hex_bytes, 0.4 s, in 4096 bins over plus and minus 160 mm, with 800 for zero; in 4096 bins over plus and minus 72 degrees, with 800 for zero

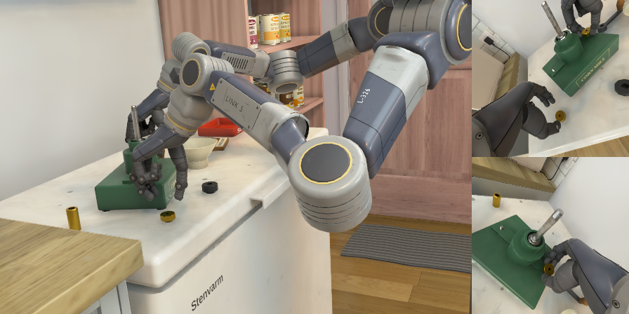R -213 280 1093, 1 100 1, -100 1 -5, 19, tips 16 29 124, 24 63 125, 5 65 124, -10 40 62, -21 39 56. L -154 302 869, 1 100 0, 94 0 -34, 38, tips 15 -20 124, 24 -73 125, 7 -74 125, -10 -41 63, -22 -39 57. Base. Camera 1208, -2 27 96, 100 8 0

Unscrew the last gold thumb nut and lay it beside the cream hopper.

7FB7FC7FA7F47FD5DBF3A8008008008008008008008008008018067DA7FA7FE7E78008008008008008009988008008008008008008008008008007FF81C7FC801813800800800
